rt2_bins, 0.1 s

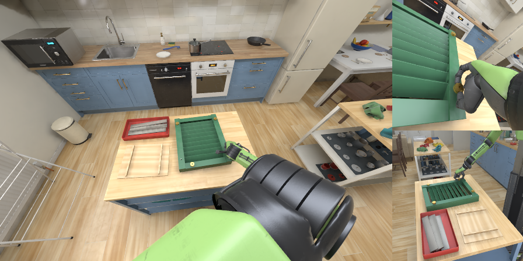R 336 -446 54, 0 0 -100, 65 -76 0, 5, tips 8 33 107, 26 62 109, 6 44 71, -10 41 64. Base. Head -35 52. Camera 111 -43 818, 51 -35 -79, -57 -82 0

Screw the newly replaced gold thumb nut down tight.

0 128 128 128 128 128 128 255 129 128 128 127 128 128 128 128 128 128 128 128 128 128 128 128 128
